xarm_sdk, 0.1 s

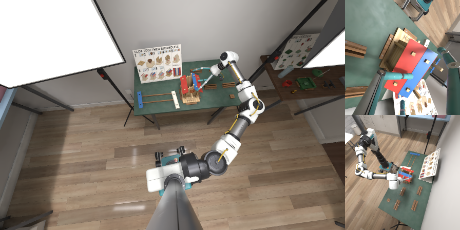R 661 -381 149, 6 56 -83, 11 82 56, 158, tips 0 28 181, 99 57 192, -99 57 192. Base. Camera 99 -22 998, 35 -7 -93, -21 -98 0
arm.set_servo_cartesian([661.3, -380.8, 148.9, 145.7, -0.5, 172.8])
arm.set_gripper_position(767)
arm.move_thumb(0.0, 27.6, 181.1)
arm.move_index(98.9, 56.7, 192.3)
arm.move_middle(-98.8, 57.4, 192.0)
base.move(0.0, 0.0, 0.0)

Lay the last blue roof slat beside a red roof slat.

arm.set_servo_cartesian([659.4, -397.5, 173.7, 145.6, -0.6, 172.9])
arm.set_gripper_position(766)
arm.move_thumb(0.0, 27.7, 181.1)
arm.move_index(98.8, 56.8, 192.4)
arm.move_middle(-99.0, 57.6, 191.7)
base.move(0.0, 0.1, 0.0)
